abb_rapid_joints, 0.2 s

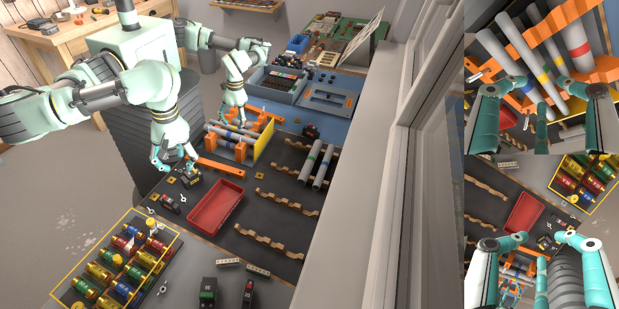R joints 119 59 -104 106 -113 118 6, 449 -337 1011, 0 0 -100, -100 0 0, 50, tips 0 -33 147, 28 16 147, -29 17 147. L joints 77 22 -74 115 -142 128 134, 415 42 877, 0 -5 -100, 3 100 -5, 56, tips 0 36 146, 31 -18 147, -31 -18 147. Torso joints 290. Base. Camera 812 -667 1492, -36 61 -70, 88 48 -4
T_ROB_R: MoveAbsJ [118.6,58.9,-104.1,106.0,-113.4,118.2,6.4], vmax, fine, tool0;
T_ROB_R: g_MoveTo 49.8;
T_ROB_R: Set_thumb [0.0,-32.9,146.7];
T_ROB_R: Set_index [28.3,16.4,146.6];
T_ROB_R: Set_middle [-28.6,16.6,146.5];
T_ROB_L: MoveAbsJ [77.5,21.6,-74.2,114.8,-142.1,127.7,133.7], vmax, fine, tool0;
T_ROB_L: g_MoveTo 55.6;
T_ROB_L: Set_thumb [0.0,36.2,146.5];
T_ROB_L: Set_index [30.8,-17.7,146.8];
T_ROB_L: Set_middle [-30.9,-17.7,147.0];
Set_torso [289.9];
Set_base [0.0,0.0,0.0];

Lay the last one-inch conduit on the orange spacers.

T_ROB_R: MoveAbsJ [118.6,58.8,-104.1,105.9,-113.4,118.2,6.3], vmax, fine, tool0;
T_ROB_R: g_MoveTo 50.1;
T_ROB_R: Set_thumb [0.0,-33.4,147.3];
T_ROB_R: Set_index [28.2,16.4,146.6];
T_ROB_L: MoveAbsJ [85.1,20.1,-80.0,105.8,-139.6,123.4,114.4], vmax, fine, tool0;
T_ROB_L: g_MoveTo 58.3;
T_ROB_L: Set_thumb [0.0,37.2,146.4];
T_ROB_L: Set_index [32.2,-18.8,146.7];
T_ROB_L: Set_middle [-32.3,-18.8,146.9];
Set_base [-0.1,-0.2,0.0];
